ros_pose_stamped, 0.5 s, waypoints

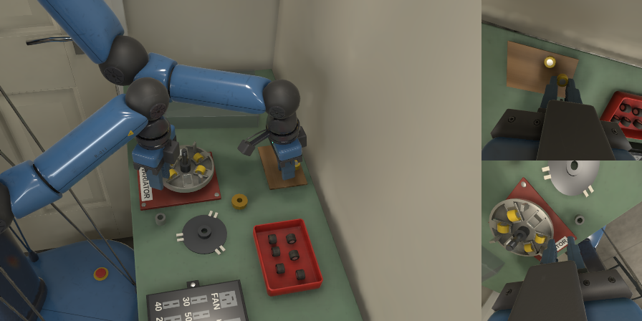R 363 69 91, 0 0 -100, -17 -99 0, 22. L 624 183 39, 15 4 -99, 41 -91 2, 18. Base. Camera 603 -538 908, -7 64 -76, 99 16 3
right_pose: {position: {x: 0.3633, y: 0.0686, z: 0.0913}, orientation: {x: -0.996, y: 0.084, z: 0.000, w: 0.001}}
right_gripper: {position: 0.0217}
left_pose: {position: {x: 0.6240, y: 0.1827, z: 0.0391}, orientation: {x: -0.974, y: -0.211, z: -0.077, w: 0.006}}
left_gripper: {position: 0.0184}
base: {forward: 0.0000, left: 0.0000, turn_left: 0.000}

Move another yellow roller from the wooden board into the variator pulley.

right_pose: {position: {x: 0.3793, y: 0.0936, z: 0.1160}, orientation: {x: -0.998, y: 0.029, z: 0.033, w: 0.055}}
right_gripper: {position: 0.0247}
left_pose: {position: {x: 0.5413, y: 0.2164, z: 0.0722}, orientation: {x: -0.967, y: 0.116, z: -0.167, w: -0.153}}
left_gripper: {position: 0.0000}
base: {forward: 0.0000, left: -0.0001, turn_left: 0.000}
